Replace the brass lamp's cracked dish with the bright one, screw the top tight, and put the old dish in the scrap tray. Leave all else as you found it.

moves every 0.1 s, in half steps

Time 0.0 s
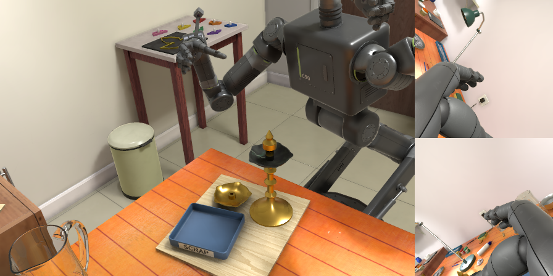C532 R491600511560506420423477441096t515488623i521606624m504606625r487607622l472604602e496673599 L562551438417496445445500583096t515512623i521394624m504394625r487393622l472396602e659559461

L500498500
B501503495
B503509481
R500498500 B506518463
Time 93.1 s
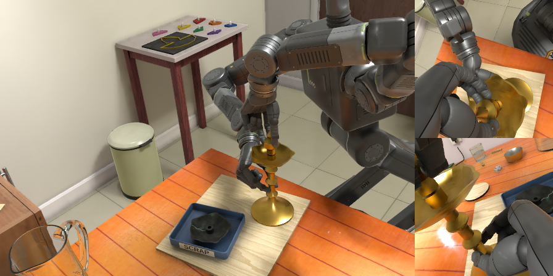C532 R526668449559547434425500434004t516534624i516560625m507545563r490543556l478542551e497650574 L527632449505591459512459410029t516475624i523431625m506431625r490460563l478461558e591563411

L511498503500628500500t500486496i499507498m500507498r500500497e469534478
L511498501499626498500r500500497l501499498e470526484
L510498499499626498500l501499498e474522489
L508498498499626498500t499486497i500506499r500500497l500500498e478520490
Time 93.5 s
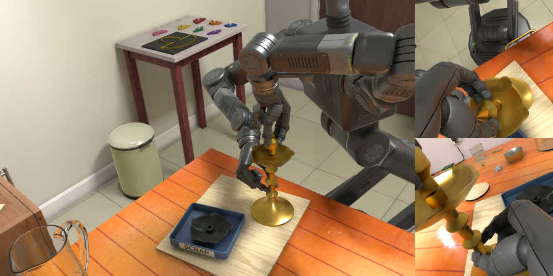C532 R526668449559547434425500433004t516534624i516560625m507545563r490543556l478542551e497650574 L528632448472591470438459433029t516475624i523432625m506432625r490460561l479460555e586569407

L507498496500628500500l500500498e483520490
L505498494500628500500e487518489
L503498495499626498500r500499498l500499498
L501498496499628498500
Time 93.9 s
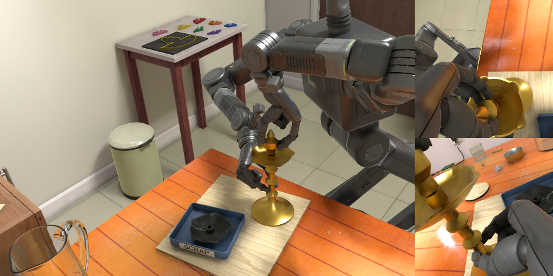C532 R526668449559547434425500434004t516534624i516560625m507545563r490543556l478542551e497650574 L528632448459591503409459506029t516475624i524432625m506431625r490459558l479460553e583573405

L499498496499626498500e496524487
L498498494500626500500r499499499l500499499
L496498495498628501500
L495498497498628501500e506528484
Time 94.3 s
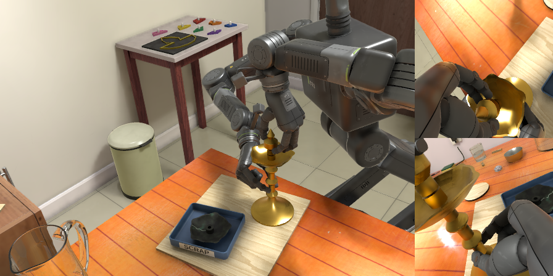C532 R526668449559547434425500434004t516534624i516560625m507545563r490543556l478542551e497650574 L527632447476591534447459574029t516475624i524431625m506431625r490458557l478458552e584578402

L494498500498626501500t498487496m500506498r500499499
L492498502498628501500
L493498504498626501500
L493498506498628501500e510532485
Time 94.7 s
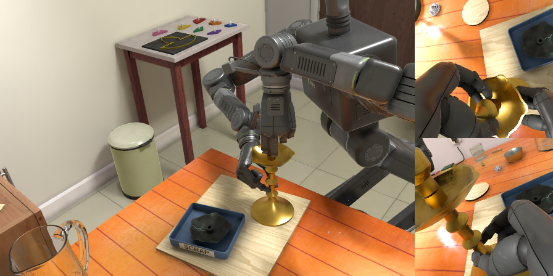C532 R526668449559547434425500434004t516534624i516560625m507545563r490543556l478542551e497650574 L527632448511591540523459588029t516474624i524431625m506431625r490458556l478458551e585583399

L494498508500628500500e508532485
L494498508500628500500e507528488
L496498509501628502500e505526490
L497498511501628502500e502524491
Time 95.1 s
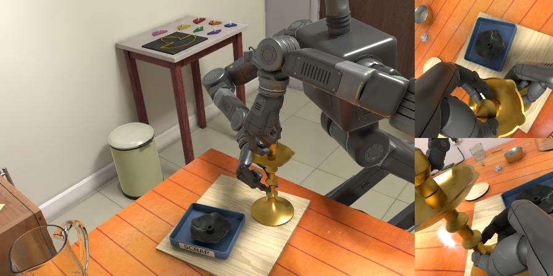C532 R526668449559547434425500434004t516534624i516560625m507545563r490543556l478542551e497650574 L527632448538591517583459537029t516474624i524431625m506431625r490458556l478458551e587589396

L499498511501624502500e498518494
L501498510501610502500e493514498
L503498510501590502500
L502498506501552502500
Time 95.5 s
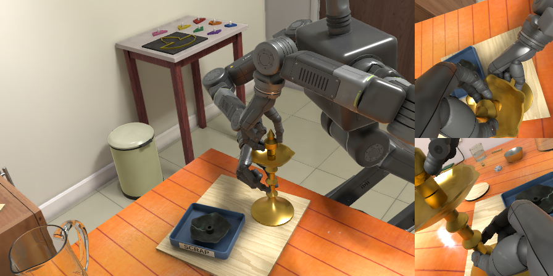C532 R526668449559547434425500434004t516534624i516560625m507545563r490543556l478542551e497650574 L527632448539591488588459475029t515475624i524431625m506431625r490458556l478458551e586592395

L501498504500522500500
hold
hold
R501502502 L501498502500496500500t499490498i499505499m500505499r500499500
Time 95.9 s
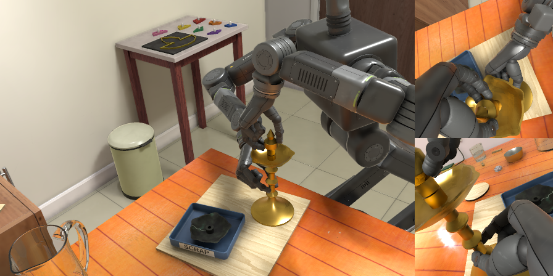C532 R526668449559547434425500434004t516534624i516560625m507545563r490543556l478542551e497650574 L527632448539591487586459471029t515475624i524432625m506431625r490458556l478458551e585592395

L501498502500488500500t500497500i500502500m500502500r500499500
R501504502 L500498500500466500500t500501500i500499500m500499500r500501500
L501498498500440500500i500498500r500501500
L503498495500410500500t501501500i500497500m500498500e508496500
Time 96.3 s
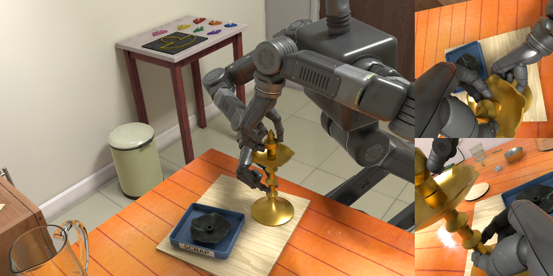C532 R526668449559546434425500433004t516534624i516560625m507545563r490543556l478542551e497650574 L527632448541591499591459497032t515477624i524430625m506429625r490458556l478458551e586591396

R501504502 L502498493500386500500t501502500i500497500m500498500
L504498493498374501500m500498500
L505496494498372501500t500501500i500498500r500500501l500501501e498476509
L507496496498374501500t500501500r500502503l500502504
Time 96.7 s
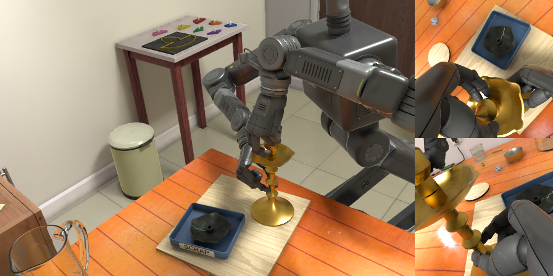C532 R526668449559546434425500433004t516534624i516560625m507545563r490543556l478542551e497650574 L527632448527591530562459567036t515478624i524427626m506427625r490458557l478459552e587588397

L510498497500372500500i499499500r500501506l500501503e489478512
L510498499500370500500l501502503e487474514
L511498501500370500500t500501500r500500503l501501504e485472515
L509496504500370500500r500500502e486470517
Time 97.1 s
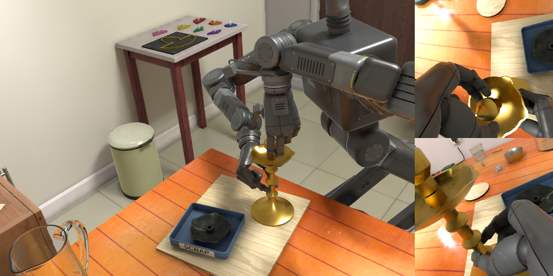C532 R526668449559547434425500433004t516534624i516560625m507545563r490543556l478542551e497650574 L527632448493591540486459590037t515479624i523426626m506427625r490460562l479461557e585583399

L510498505500372500500r500500502l500499503
L508498506500372500500r500500502l500500502
L507498509500372500500r500500502
Rt499517494i502484494 L507498510500370500500r500500502e494478514
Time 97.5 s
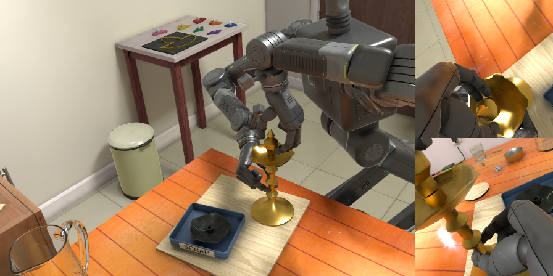C532 R526668449559546434425500433004t516534624i516560625m507545563r490543556l478542551e497650574 L528632448464591520421459546038t515479624i523426626m506427625r490460565l479461559e583576403

L505498511500372500500e495482512
L503498510500370500500e501484510
L501496510500372500500e507482510
L499498511500372500500e511484509
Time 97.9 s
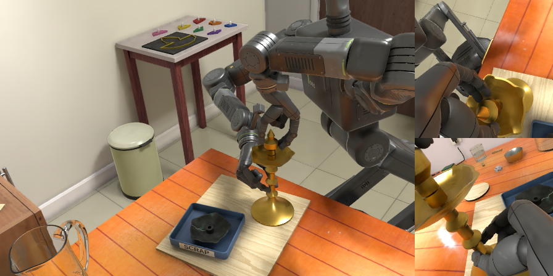C532 R526668449559546434425500433004t516534624i516560625m507545563r490543556l478542551e497650574 L528632448462591485415459467038t515479624i523426626m506427625r490460566l479461559e583572405

L496496509500372500500e515482508
L495498510500372500500e519480509
L494496508501372502500e526480509
L493498506501372502500e528480511
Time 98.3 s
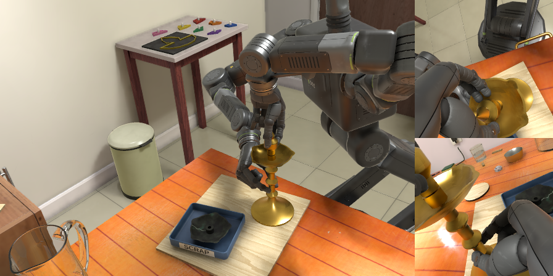C532 R526668449559546434425500433004t516534624i516560625m507545563r490543556l478542551e497650574 L527632449488591461473459413038t515479624i523426626m506427625r490460566l479461559e586568407

L492496502501372502500e531476514
L492498502500372500500e531468522
L494498500500376500500e533462528
L494498500500388500500
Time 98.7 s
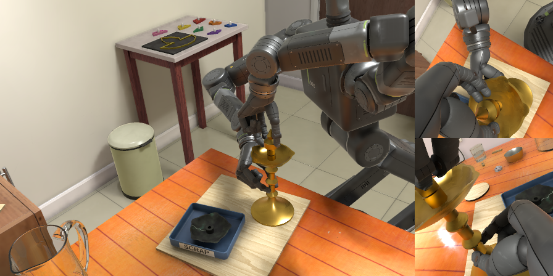C532 R526668449559546434425500433004t516534624i516560625m507545563r490543556l478542551e497650574 L527632449523591466550459423038t515479624i523426626m506427625r490460566l479461559e592562412

L495496497501412502500
L498498501500448500500
L501498502500478500500
hold
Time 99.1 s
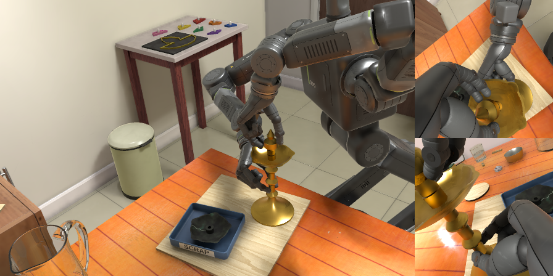C532 R526668449559546434425500433004t516534624i516560625m507545563r490543556l478542551e497650574 L527632449532591475572460443038t515479624i523426626m506427625r490460566l479461559e595556417

L502498501
L502498501498502501500
hold
L501498502500504500500t500496501i500505500m500505500
L501498504500510500500
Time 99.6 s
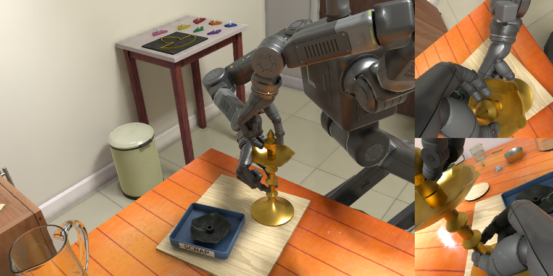C532 R526668449559546434425500433004t515534624i516560625m507545563r490543556l478542551e497650574 L527632449532591474571459443036t515479624i523427626m506428625r490460566l479461559e595556417

L503498503500528500500t500496500i500505500m500505500
L506498505500554500500t500497499i500501499m500501499
L508498506500582500500t500492498i500503499m500503498r500500498l500499498e479540464
L510498505500606500500t500487497i499506499m500506498r500500497l501500497e471544465
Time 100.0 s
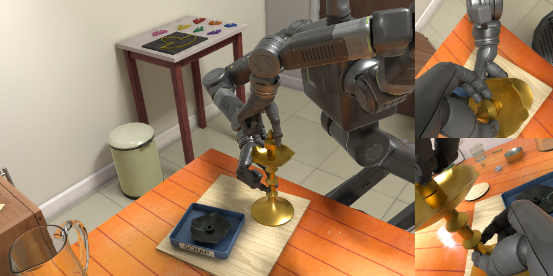C532 R526668449559546434425500433004t516534624i516560625m507545563r490543556l478542551e497650574 L527632449521591465548459422031t516476624i524431625m506431625r490460566l478461559e593561412

L510498505500622500500t500487497i499506499l501499497e468542470
L509498504500626500500t500486497i499507499m500507498r500500497l501499497e467534478
L511498501500628500500m500507498r500500497e470530482
L510498499500626500500l500500498e473524487
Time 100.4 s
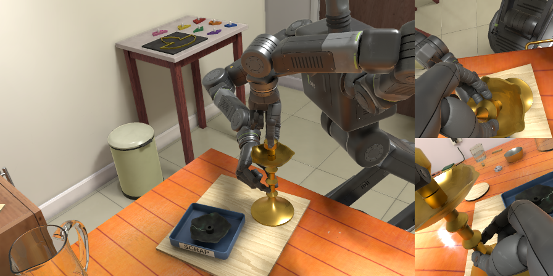C532 R526668449559546434425500433004t515534624i516560625m507545563r490543556l478542551e497650574 L527632449487591461472459413029t516475624i523432625m506432625r490460562l479460555e587568407

L508498498500626500500r500500497l500500498e476520490
L507498496499628498500e479518492
L505498494499628498500t500488497m500506498r500499497l500499498e483516492
L503498495500626500500t499489497i500505498l500499498
